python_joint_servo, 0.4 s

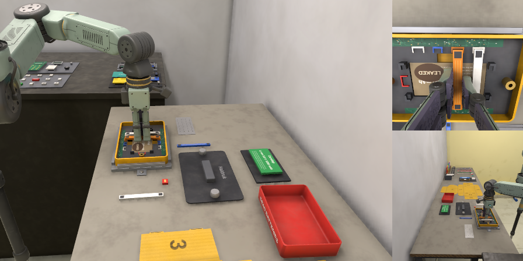R joints -93 104 83 134 75 85 -41, 536 136 39, 1 0 -100, 0 100 0, 12. Torso joints 614. Base. Camera 566 -630 459, 14 87 -47, 99 -14 3
arm.servo_j([-1.623, 1.821, 1.441, 2.343, 1.307, 1.482, -0.722])
arm.gripper.move(0.012)
torso.move(0.614)
base.move(0.000, 0.000, 0.000)

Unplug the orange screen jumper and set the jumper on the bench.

arm.servo_j([-1.621, 1.826, 1.435, 2.339, 1.299, 1.488, -0.724])
arm.gripper.move(0.007)
